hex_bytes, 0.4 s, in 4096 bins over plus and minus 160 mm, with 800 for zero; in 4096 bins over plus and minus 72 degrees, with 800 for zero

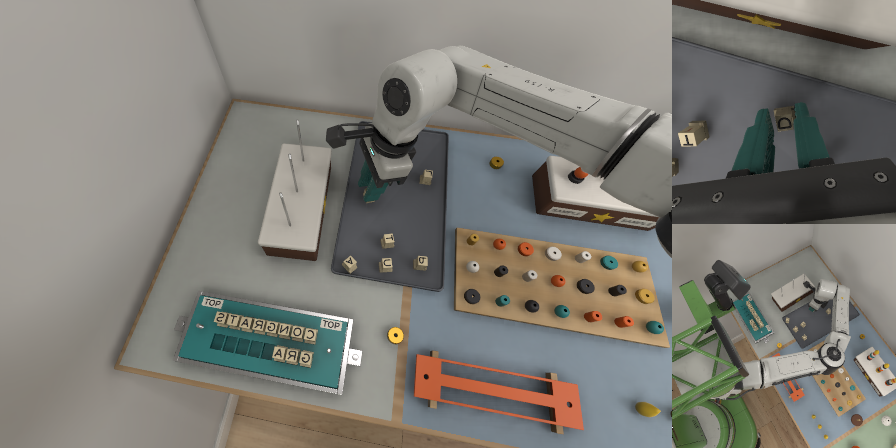R 63 508 320, -17 98 -5, -27 0 96, 24. Base. Head 11 64. Camera 1350, 0 90 43, 100 0 0

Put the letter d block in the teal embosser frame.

7F1808845800800800EA9800800800800800
